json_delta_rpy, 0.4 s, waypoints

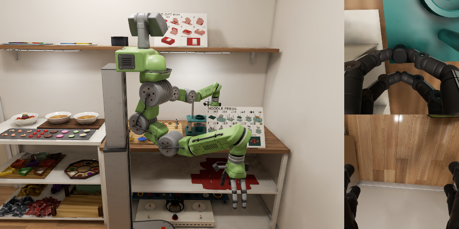R 379 -423 926, 0 0 -100, 0 100 0, 126, tips 18 -74 147, 18 74 147, -18 74 147, -18 -74 147. L 579 544 916, 0 0 -100, 16 99 0, 14, tips 19 13 146, 18 -17 146, -18 -6 143, -18 5 143. Base. Camera 31 -1218 1522, 11 95 -30, 99 -12 1

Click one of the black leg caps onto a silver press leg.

{"right": {"position": {"x": -0.1, "y": -0.1, "z": -0.2}}, "left": {"position": {"x": -0.9, "y": -0.7, "z": -2.9}, "rotation": {"roll": -0.1, "pitch": 0.1, "yaw": 0.0}, "grip": 0.13, "thumb": {"thumb_x": 0.0, "thumb_y": 1.7, "thumb_z": 0.3}, "index": {"index_x": 0.0, "index_y": -1.1, "index_z": 0.1}, "middle": {"middle_x": 0.0, "middle_y": -1.4, "middle_z": 0.4}, "ring": {"ring_x": 0.0, "ring_y": 1.5, "ring_z": 0.3}}, "base": {"forward": 0.1, "left": 0.1, "turn_left": 0.0}}
